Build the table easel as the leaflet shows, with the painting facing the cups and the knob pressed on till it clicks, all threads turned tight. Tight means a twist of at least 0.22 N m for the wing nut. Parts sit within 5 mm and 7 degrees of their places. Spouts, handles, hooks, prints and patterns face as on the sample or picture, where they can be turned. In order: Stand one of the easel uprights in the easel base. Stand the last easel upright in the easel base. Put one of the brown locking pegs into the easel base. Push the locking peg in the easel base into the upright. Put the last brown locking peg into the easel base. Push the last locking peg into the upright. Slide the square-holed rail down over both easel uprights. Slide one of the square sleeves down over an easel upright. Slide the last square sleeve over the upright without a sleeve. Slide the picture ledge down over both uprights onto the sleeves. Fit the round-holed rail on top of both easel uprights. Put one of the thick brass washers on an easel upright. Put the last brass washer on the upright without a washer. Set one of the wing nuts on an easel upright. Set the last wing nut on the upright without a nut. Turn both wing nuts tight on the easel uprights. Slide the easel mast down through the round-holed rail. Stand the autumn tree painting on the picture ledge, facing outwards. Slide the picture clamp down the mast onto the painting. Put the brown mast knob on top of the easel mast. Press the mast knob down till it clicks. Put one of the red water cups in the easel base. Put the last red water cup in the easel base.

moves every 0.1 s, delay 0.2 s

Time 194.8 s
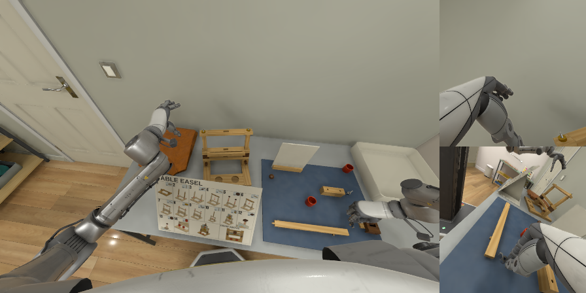C552 R643686298499600496406501534000t517542635i518557636m507547573r489543565e652566246 L456614377530572563513562423104t509510633i525388635m506387635r489387631e395630262

R452470536497501501500t501513496m500501497
R451471536497500501500t501514496i502487496r500501498e497492524
R450472536498500502500t501514495m500501498e496497525
R450473535498501502500t501514495r500502499
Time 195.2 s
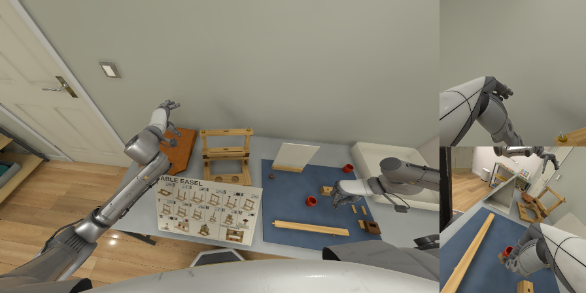C552 R621672316498599489406502535000t517542635i518556636m507548569r489545561e652558258 L456614377530572563513562423104t509510633i525388635m506387635r489387631e395630262

R448474534498501501500t501513495
R448474535498501501500t501513496
R447475534498501501500t501513496
R446476533t501513496
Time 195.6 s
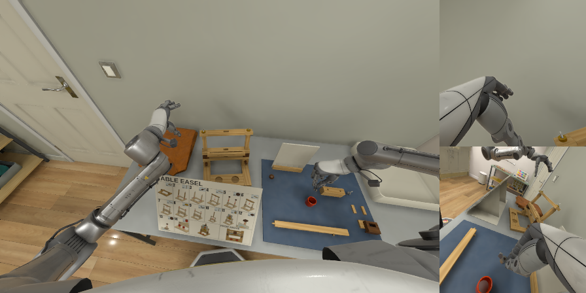C552 R602662329496599486406501535000t517543634i518557636m507548567r489547560e650559265 L456615377530572563513562423104t509510633i525388635m506387635r489387631e395630261

R446477533499501501500t501513496
R446478533t501513496
R445479531499501500500t501513496
R444479531499501500500t501513495e476515541
